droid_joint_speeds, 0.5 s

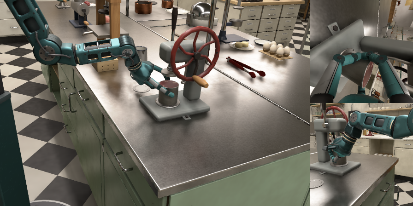R joints 60 15 84 18 -75 22, 381 -471 963, 39 -77 -50, -25 -61 75, 47, tips 0 -7 150, 5 3 150, -72 41 152. Torso joints 811. Camera -700 -757 1471, 84 26 -47, 32 -94 6

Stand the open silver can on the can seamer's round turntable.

[0.00, 0.00, -0.01, 0.00, 0.01, 0.00, 0.52, 0.000, -0.059, 0.023, 0.068, 0.038, 0.047, -0.124, 0.070, -0.026, 0.000]
